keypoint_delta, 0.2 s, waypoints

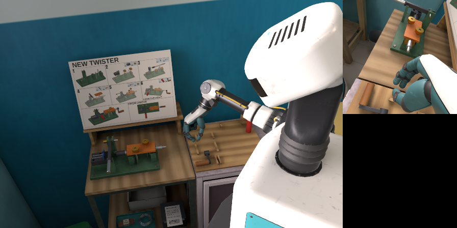R 50 803 919, 10 95 -31, -99 10 -2, 7, tips 16 39 121, 23 60 124, 6 61 123, -10 41 65, -21 40 58. Base. Camera 911, -4 59 81, 100 7 0

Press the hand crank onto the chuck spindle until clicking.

R545522495496501499483497490t499493503i501503502m500502502r500500501l500500501 B500500500
